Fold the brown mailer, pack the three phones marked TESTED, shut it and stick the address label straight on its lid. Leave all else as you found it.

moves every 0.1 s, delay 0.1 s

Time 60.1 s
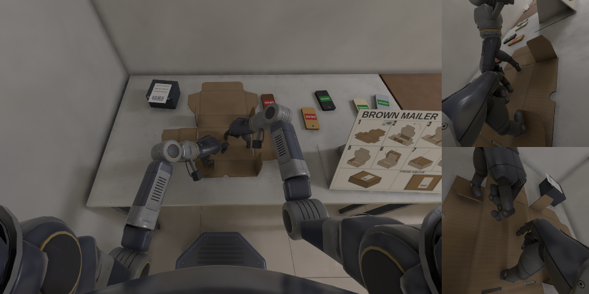C559 R521664356500600501408500540055t515499624i515595625m506543574r490540566l479539559e557624274 L501660337525596511423526441028t516483607i516423608m506456574r490459566l479461560e450629246 E500559

L486485499504500490500
L492492500502500494500
Ri500497501
hold
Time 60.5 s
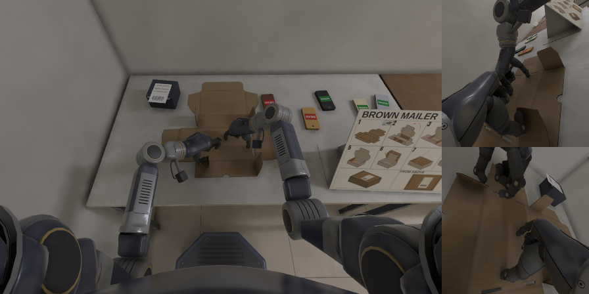C559 R521664357500600501408500540055t515499624i515595625m506543574r490540566l479539559e557624274 L496654337537592516428539442028t516483607i516423608m506456574r490459566l479461560e452629241 E500559

hold
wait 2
L500501499
Ri500497500
hold
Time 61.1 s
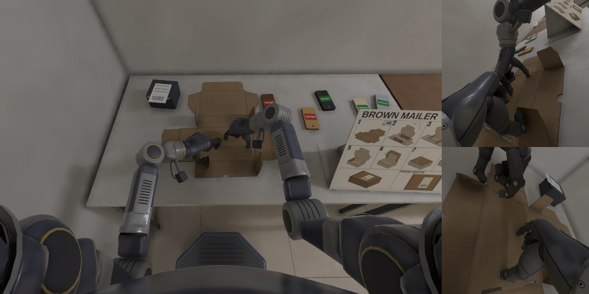C559 R521664357500600501408500540055t515499624i515595626m506543574r490540566l479539559e557624274 L496654337537592515428539442028t516483607i516423608m506456574r490459566l479461560e452629241 E500559

L501501500
hold
Rt508504501
hold
Ri499496501 L497497500501500498500
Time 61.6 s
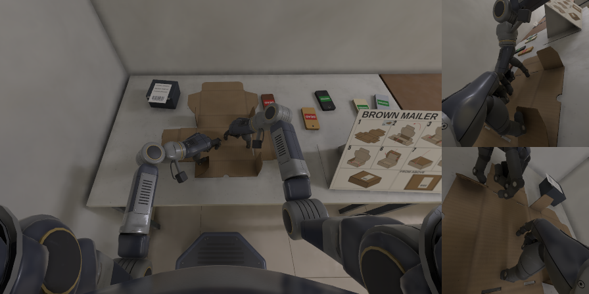C559 R521664357500600501408500540055t515499624i515595625m506543574r490540566l479539559e557624274 L496655337537592515428539442028t516483607i516423608m506456574r490459566l479461560e453629241 E500559

L490491499502500494500
L485486499502500493500
L483482499
L482479500
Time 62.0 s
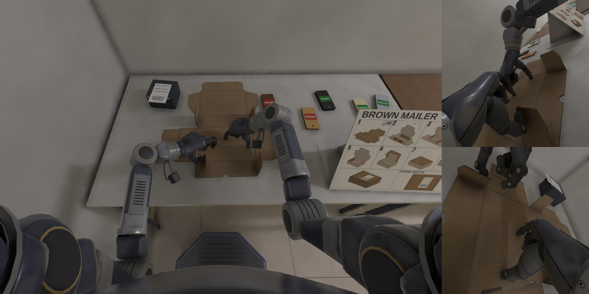C559 R521664357500600501408500540055t515499624i515595626m506543574r490540566l479539559e557624274 L492651337543589517431545443028t516483607i516423608m506456574r490459566l479461560e453629240 E500559

L482478500
Ri500496500 L477483502500499503500
L468493507500499507500
L461499511500500510500
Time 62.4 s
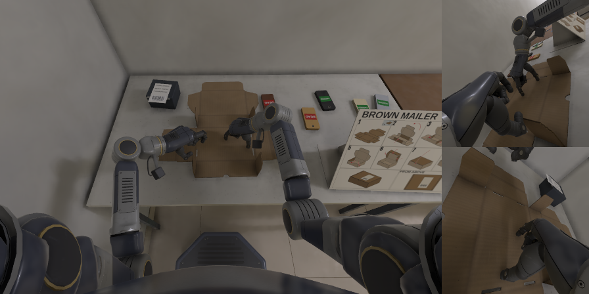C559 R521664357500600501408500540055t515499624i515594626m506543574r490540566l479539559e557624274 L483642337542589518431544443028t516483607i516423608m506456574r490459566l479461560e453629243 E500559

L459501513499500512500
L459504515499499512500e483498520
Ri500497501 L461509516500499512500
L464515518500499513500
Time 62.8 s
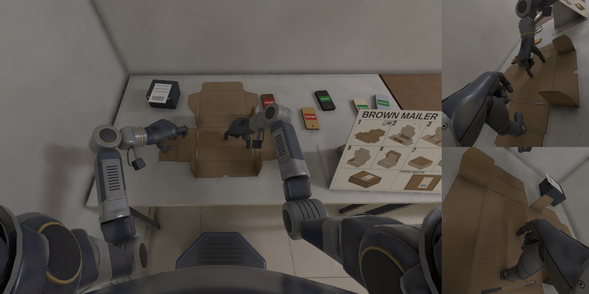C559 R521664357500600501408500540055t515499625i515594625m506543574r490540566l479539559e557624274 L465643343527595518425532442028t516483607i516423608m506456574r490459566l479461560e447628252 E500559

L469520521500499512500
L474526521500499512500
L480531518500499512500
Rt508504500 L487532512500500511500
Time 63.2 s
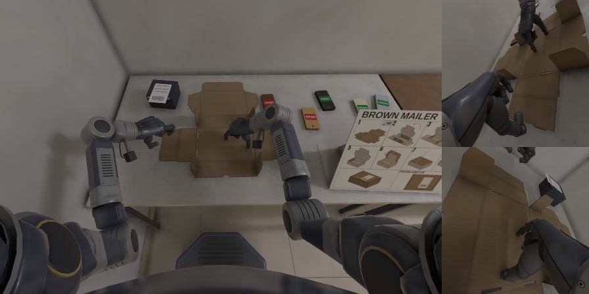C559 R521664356500600501408500540055t515499625i515594626m506543574r490540566l479539559e557624274 L449652351509598518421518441028t516483607i516423608m506456574r490459566l479461560e441627259 E500559

L494530506501500509500
L499525502501499506500
L502519500
Rt508505501 L502512500
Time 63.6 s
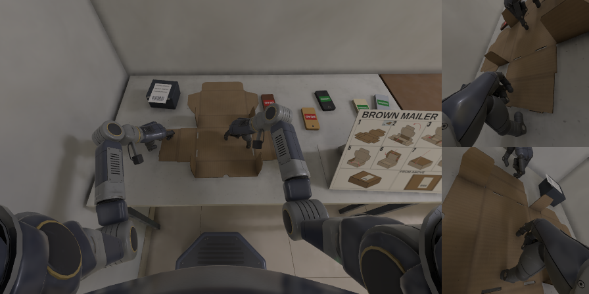C559 R521664356500600501408499540055t515499624i515594626m506543574r490540566l479539559e557624274 L445665355496598518420508441028t516483607i516423608m506456574r490459566l479461560e441627260 E500559

Ri501497500 L503507500
L504503500
L507502499
L508502500
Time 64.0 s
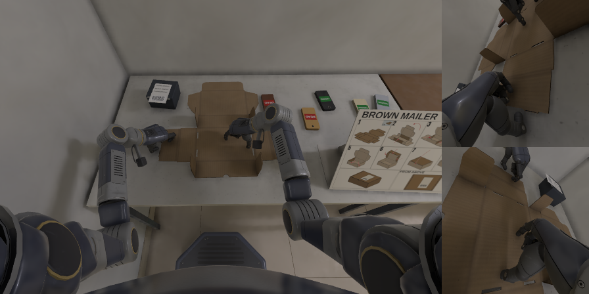C559 R521664357500600501408500540055t515499624i515595625m506543574r490540566l479539559e557624274 L445668355495598519420507441027t516483607i516424607m506456574r490459566l479461560e442627259 E500559

L507502499
L505501499
Rt508505502 L504499499
Ri500497501 L503496499500500498500
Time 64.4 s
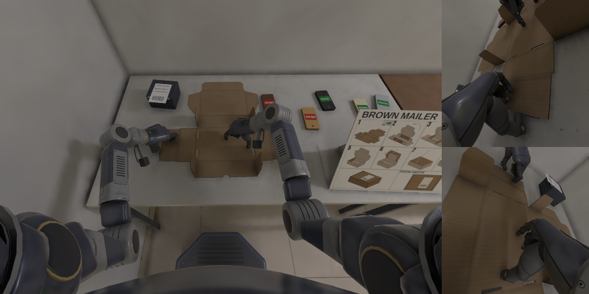C559 R521664357500600501408500540055t515499624i515595625m506543574r490540566l479539559e557624274 L447668355495598519420507440028t515483607i516424607m506456574r490459566l479461560e442627259 E500559

L503493499501500496500t502500500
L503490499502500493500
L504488499503500491500t503499499
L505486499504500489500
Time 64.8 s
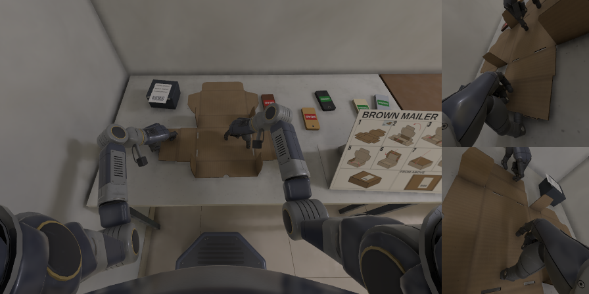C559 R521664356500600501408500540055t515499625i515594626m506543574r490540566l479539559e558624274 L448666355501598520420513441029t514484607i516423608m506456574r490459566l479461560e443627259 E500559

Rt507505500i500498500 L507484499504500487500
L507487499503500489500t504498498
R502514494 L507493499502500494500
hold
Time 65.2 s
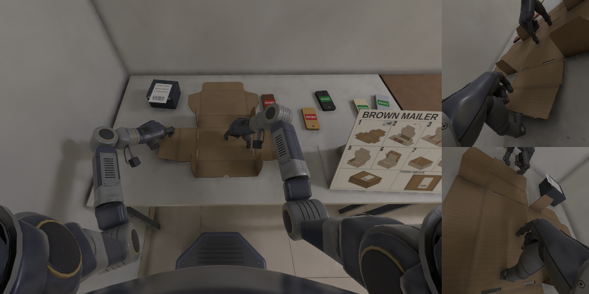C559 R522664357500600501408500540055t515498624i515594625m506543574r490540566l479539559e558624274 L449660355516595526424529442029t514484607i516423608m506456574r490459566l479461560e443627258 E500559

Lt504498499
Ri500499501
Lt505499499
hold
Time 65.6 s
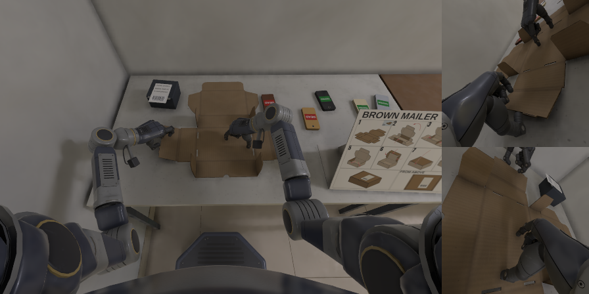C559 R522664357500600501408500540055t515499624i515594625m506543574r490540566l479539559e558624274 L449659355517595527424530442028t515483606i516423608m506456574r490459566l479461560e443627258 E500559

Ri501499500 L506498499500500496500
L508492499502500492500
L510489499503500488500
Rt507506501i500499500 L512488499503500486500
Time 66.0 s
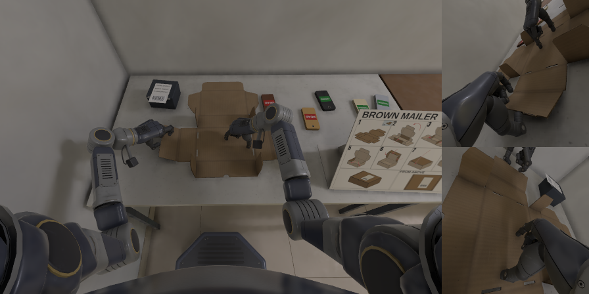C559 R522664357500600501408499540055t515499624i515594626m506543574r490540566l479539559e558624274 L449658355522593528426535442028t516483606i516423608m506456574r490459566l479461560e443627258 E500559

L515489499500501487500
Ri500499500 L519491500497502491500
L523494500495504494500
L526498500494505494500t503502500
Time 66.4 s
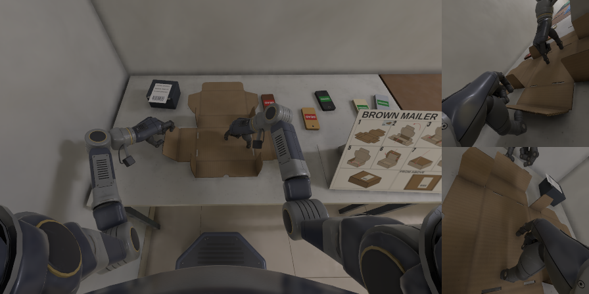C559 R522664357500600501408500540055t515499624i515595625m506543574r490540566l479539559e558624274 L454652356538588528432547443026t517481606i516423608m506456574r490459566l479461560e442627259 E500559

L528503501494504495500
L530508501496502497500t501504501
L524510500498501498500t499506501
Ri500498500 L512503500
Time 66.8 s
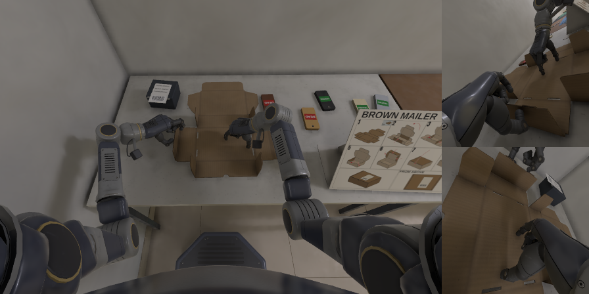C559 R521664357500600501408500540055t515499624i515595625m506543574r490540566l479539559e557624274 L465652356544588519432547443026t520481606i516423608m506456574r490459566l479461560e442627261 E500559

L504500499t499503500
Lt498502500
hold
L501500500
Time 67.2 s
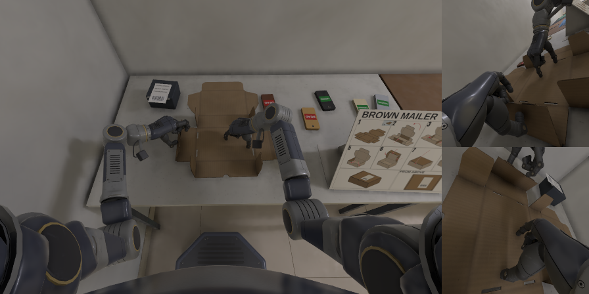C559 R521664357500600501408500540055t515499624i515595625m506543574r490540566l479539559e557624274 L468653356546587519432547444029t517484607i516423608m506456574r490459566l479461560e443627261 E500559

Lt499500499
L500501500500501502500t500496500i501505500
Ri500497501 L498502499499503505500t500495500
L497502498499504507500t499500500i501505500
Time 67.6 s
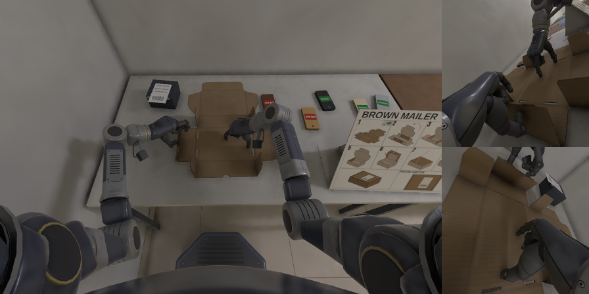C559 R521664357500600501408500540055t515499624i515595625m506543574r490540566l479539559e557624274 L467653356545588518432547444028t516484607i516424608m506456574r490459566l479461560e443627261 E500559

Rt506505502 L497502497499505508500t500502500i500505500
Rt506505501 L497503497498505509500i500505500
L497503497498504509500i500505500
L497503497499505508500i501505500
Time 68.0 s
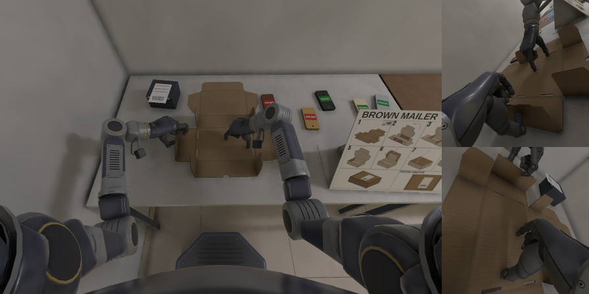C559 R521664357500600501408500540054t515499625i515594626m506543574r490540566l479539559e557624274 L465654354535593513423537448025t515484607i517431608m506456574r490459566l479461560e441626263 E500559

Rt506505501 L497503497499505508500i501505500
L497503497498505508500i501505500
L497503497498504508500i500505500
L497503497499504508500i500505500
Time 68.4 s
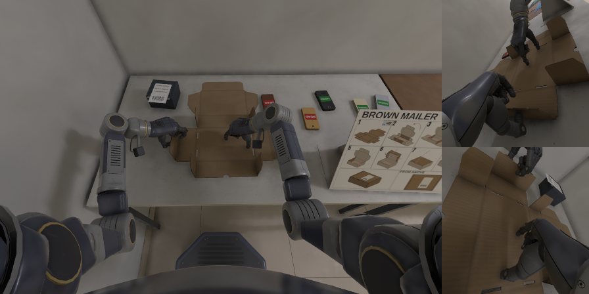C559 R521664357500600501408500540055t515499625i515594626m506543574r490540566l479539559e557624274 L463656353524597509415526453022t515484607i518437608m506456574r490459566l479461560e439625265 E500559

L497502497499505509500i500505500
L498502497499504507500i500505500
Li500505500e495499501
Li501505500
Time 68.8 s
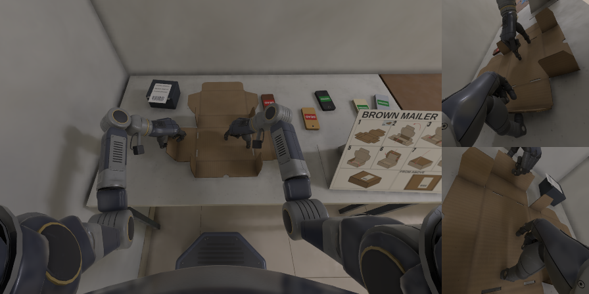C559 R521664356500600501408500540055t515499625i515594626m506543574r490540566l479539559e557624274 L461657351513599506410515459019t516484607i518443608m506456574r490459566l479461560e438625267 E500559

Lt500499500i500501499
Ri500498500 Lt500496500i500502498m500500499r500500499l500500499
Rt506505500 Lt501491499i501505496m500500497r500500497l500500497
Lt501488497i502509494l501500497
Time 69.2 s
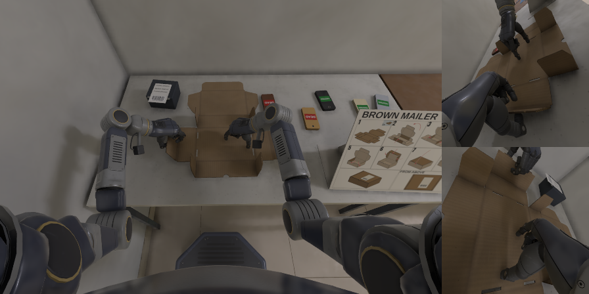C559 R521664356500600501408500540055t515499625i515594625m506543574r490540566l479539559e557624274 L461657351513599506410514459017t516483607i519446607m506456574r490459566l479461560e437624267 E500559

Lt501490497i502508495m500500497r500500497l501499497
L503493500t501490496i502509496m500500497r500500497l501499498
L505480501t501489496i501509498m500500497r500500497l501499498
L511472501499500501500t501488495m500500497r500500497l500500498
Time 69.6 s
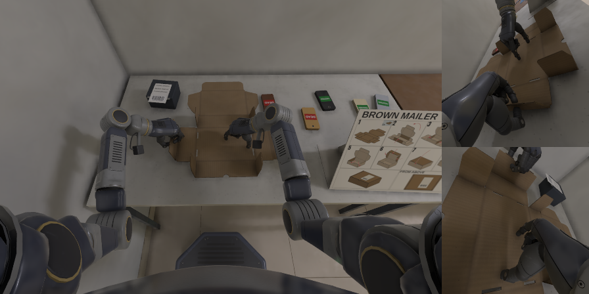C559 R521664357500600501408500540055t515499624i515595625m506543574r490540566l479539559e557624274 L461656351513599506410514459002t517473606i521456602m506456571r490459562l479460556e437624267 E500559

L519472501499500502500i502507496m500500497r500500497l500500498
L525477502498499504500i502508493m500500497l500500498
Rt506505502 L529482502497499507500m500500497r500499497l500499498
L532488502496500509500t503491491m500500497l500499498
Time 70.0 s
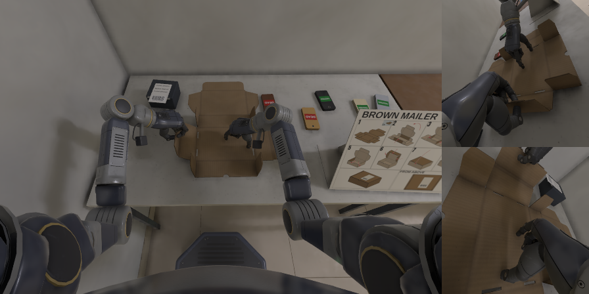C559 R521664357500600501409500540055t515499624i514595625m506543574r490540566l479539559e557624274 L467645351509600504409510459000t515469610i520454606m506455567r490460559l479460553e437623271 E500559

L535493503495500511500
Rt506505501 L536499503495499512500i503512491m500500497r500499499l500499499
Ri501498501 L537504503495499512500
L529505502496499509500t504493492i503513489r500499499
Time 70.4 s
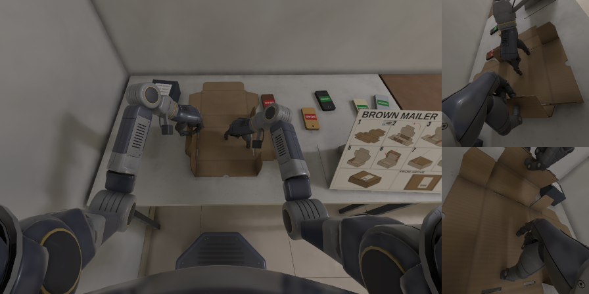C559 R521664357501600501409500541055t515499625i514594625m506543574r490540566l479539559e558624275 L480641352492600497409492459000t515469609i520452607m506455564r490458557l478459551e439620280 E500559

L514505502
L492503502500499496500
Rt506504500i502497500 L467499501504499488500
L452501500506499484500t504494495r499499499
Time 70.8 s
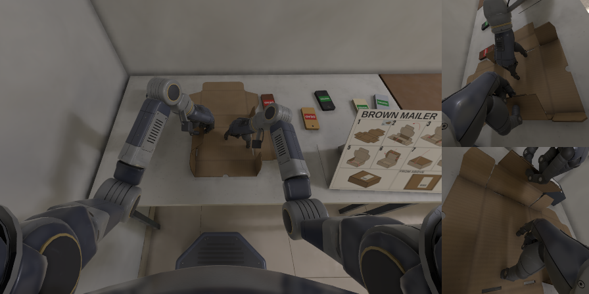C559 R521664357501600501409500541054t515500625i514595626m506543574r490540566l479539559e557624275 L485642352485599494410484460000t515468608i520451608m506455562r490458556l478458551e440618284 E500559

L448508500506499484500
L460510499505499488500
L481506500503499494500
Ri501497501
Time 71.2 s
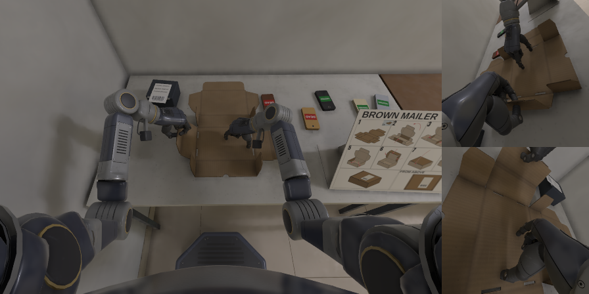C559 R521664357500600501409500541055t515499624i515594625m506543574r490540566l479539559e558624274 L467644351506600504409507459000t516468608i520452606m506455562r489457555l478458551e437623272 E500559

L500500500
Ri501497501 Li503513489
hold
hold
Rt505505501 L500499500
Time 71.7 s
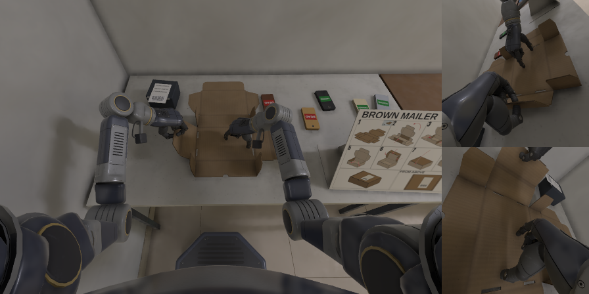C559 R521664357500600501409500541055t515499624i515595625m506543574r490540566l479539559e557624274 L465644351508600504409509459000t516468608i520452606m506455562r489457555l478458551e436623271 E500559

hold
hold
hold
Lt502494494i502512492
Rt504505502 Lt503500503i499500507m500500502r500500501
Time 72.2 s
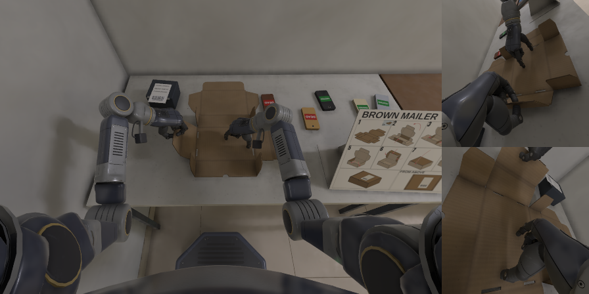C559 R521664357500600501409500541055t515499624i515595625m506543574r490540566l479539559e557624274 L465644351508600504409509459000t516468608i520452606m506455562r489457555l478458551e436623271 E500559

Lt500517515i496473520m500501506r500501503l500501501
Rt504506502 Lt496532516i495454519m500501509
Rt505506501 L500500500t500537511i497453509m500501505r500502508l501503505
Lt499528501i499470498m500500506l501501504
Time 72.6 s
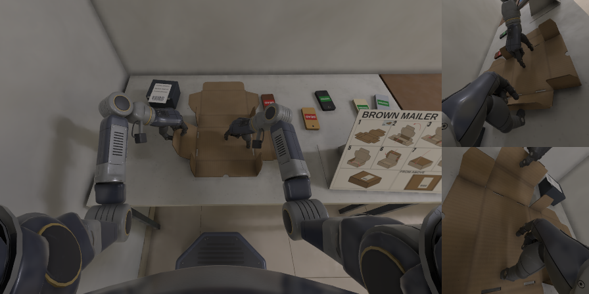C559 R521664357500600501409500541054t515499625i515594625m506543574r490540566l479539559e557624274 L465644351508600504409509458026t516483622i516428626m507457568r490458558l478459552e437623271 E500559

Li500484497l501501503
Lt499506498i500492498r500500502l500500502
Lr500500502
Ll500500502
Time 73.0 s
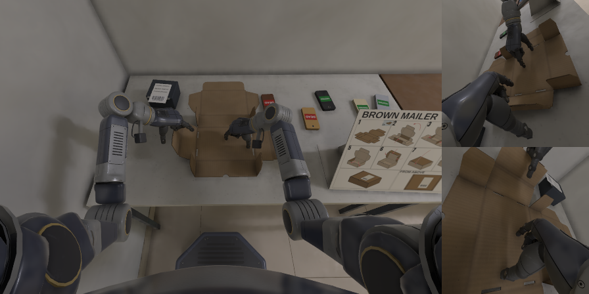C559 R521664357500600501409500541054t515499625i515594625m506543574r490540566l479539559e557624274 L465644351508600504409509458070t515511623i515395624m506457574r490459564l478460556e436623271 E500559

hold
Rt505505500 L501497499t500487502i500508502l501500502
Rt504505500i502498501 L501492499t500483502i500511502
Rt504504500 L501488499t500485501i500512501
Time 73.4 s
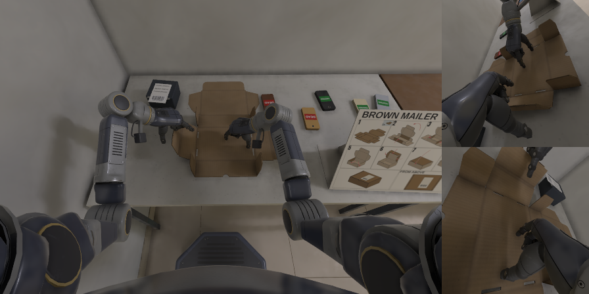C559 R521664357500600501409500541055t515499625i515594625m506543574r490540566l479539559e557624274 L465643351508600504409509459062t515505624i515399625m506457574r490459566l478461559e436623271 E500559

L502486499499501500500t500490500i500511500l500500501
L503486496499502501500t500490500i500510500
L505486493499502501500t500487500i500511500
L507488489500503501500t500488500i500511500
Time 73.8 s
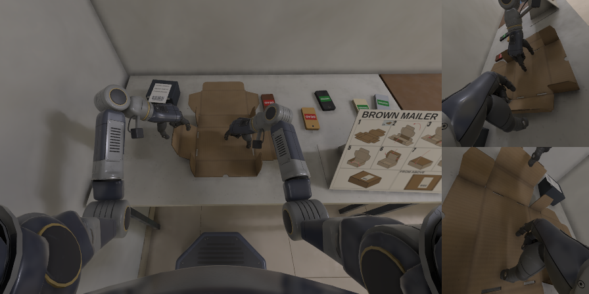C559 R521664357500600501409499541055t515499624i515594626m506543574r490540566l479539559e557624274 L466637350507600503409508460039t515490625i515414626m506457574r490459566l478461560e436622273 E500559

L509491486500503502500t500491500i500511500
Ri502498500 L511494484499503502500t500501500i500505500
L511498483499503502500t500495499i500507499r500500499l501500499
L511500483499502501500t501486497i502515497m500500497r500500497l501500497
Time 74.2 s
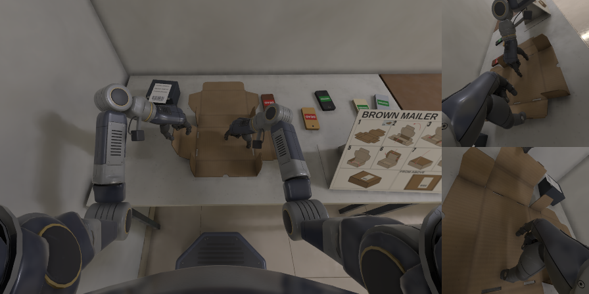C559 R521664357500600501409499541055t515499624i515595626m506543574r490540566l479539559e557624274 L470633344505600502407505464025t515481625i515425626m507457574r490459566l478461560e436622272 E500559

Ri501498500 L511500482499502501500t500496500i500504500m500500501r501500500l501500500
L511501483499503502500t500497500i500503500m500500501r500500501l500500501
Rt504505501 L511503485499503502500t500504501i499495501
L509506486499503501500
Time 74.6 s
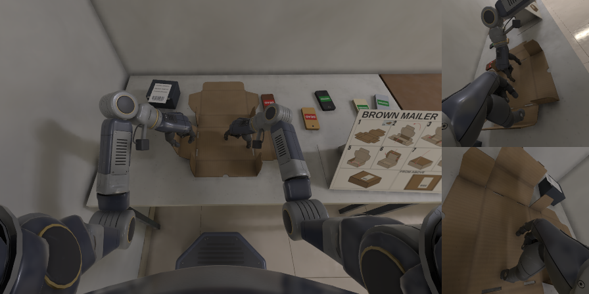C559 R521664357500600501409500541055t515499624i515595625m506543574r490540566l479539559e557624274 L474634336502600501405502468014t515474624i516432625m507457574r490460566l479461559e439624268 E500559

L507509489499502501500t500502500
Rt504505502 L505510492499502501500
L504511495
Ri500497501 L503511497500501501500
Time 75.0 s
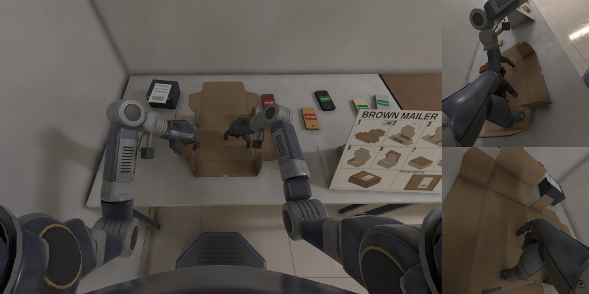C559 R521664357500600501409500541055t515499625i515595625m506543574r490540566l479539559e557624274 L477638332501600500404501471018t515476624i515430625m507457574r490460566l479461559e441626264 E500559

Rt504505501 L502509499
L501506500
L500503500
Ri501498500
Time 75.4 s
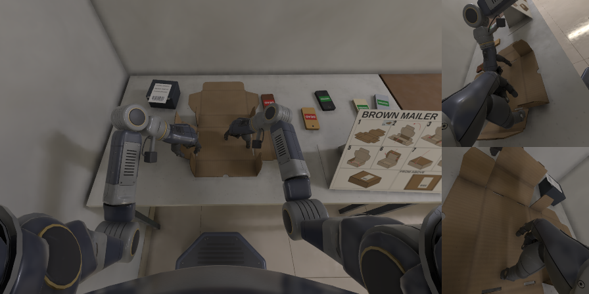C559 R521664357500600501409500541054t515499625i515594626m506543574r490540566l479539559e557624274 L477641331500600500404500471018t515476624i515430625m507457574r490460566l479461559e442627262 E500559

hold
Rt505505500
hold
hold
Rt505504501 L502499500
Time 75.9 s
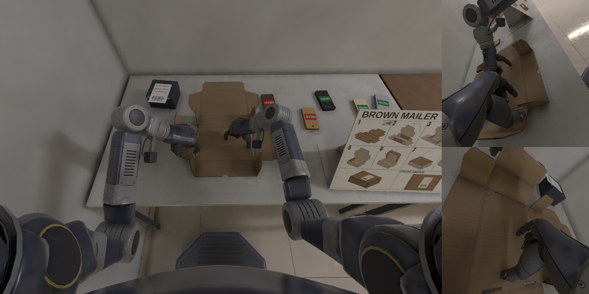C559 R521664357500600501409500541055t515499624i515595625m506543574r490540566l479539559e557624274 L477641331500600500404500471018t515476624i515430625m507457574r490460566l479461559e442627261 E500559

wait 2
Ri500498501
hold
L501502501t500496500i500503500
L501510501t500495500i500504500
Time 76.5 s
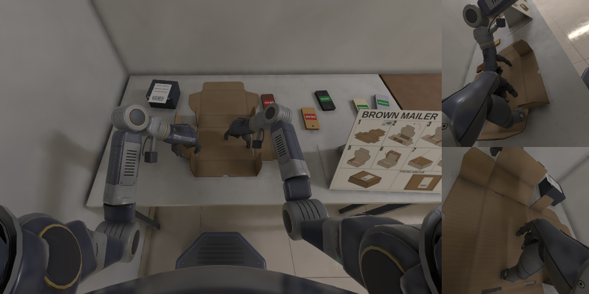C559 R521664357500600501409500541055t515499625i515594626m506543574r490540566l479539559e557624274 L477641331500600500404500471018t515476624i515430625m507457574r490460566l479461559e442627262 E500559

L502518502
L503520502t500496500i500504500
L503517500t500497500i500504500
Rt505504500i501499500 L501509500t500497500i500504500
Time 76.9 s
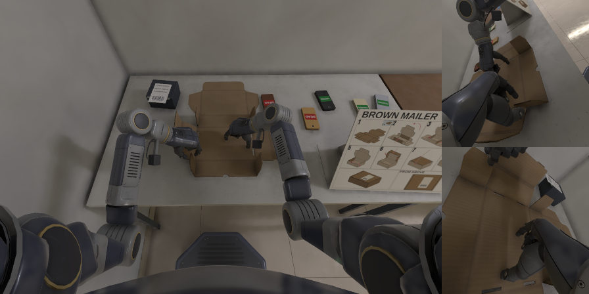C559 R521664357500600501409500540055t515499625i515594626m506543574r490540566l479539559e557624274 L478647332500600500404500471011t516471624i516434625m507457574r490460566l479461559e443627259 E500559

L501503500t499497500i500504500
Lt499497500i500504500
Rt505504501 Lt499497500i500504500
Lt500496500i500505500
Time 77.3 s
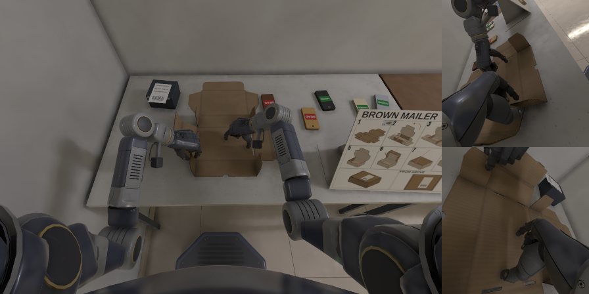C559 R521664357500600501409499540055t515499624i515595625m506543574r490540566l479539559e557624274 L478650332500600500404500471004t515467624i516439625m507457574r490460566l479461559e444627258 E500559

Lt500496500i500505500
Lt500496500i500505500
Lt500496500i501505500
L500500500t500496500i501505500
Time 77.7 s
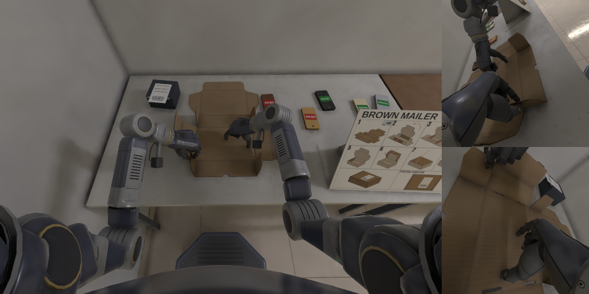C559 R521664357500600501409500541055t515499624i515594625m506543574r490540566l479539559e557624274 L478650332500600500404500471000t515463624i516445626m507457574r490460566l479461559e444627258 E500559

Lt501497499i501504499
Ri500499500 L500502500t501489496i502512495m500500498r500500498l500500498
L501504501t502481492i503519491m500500497r500500497
L502502508t503478490i504521489m500500497l501500497
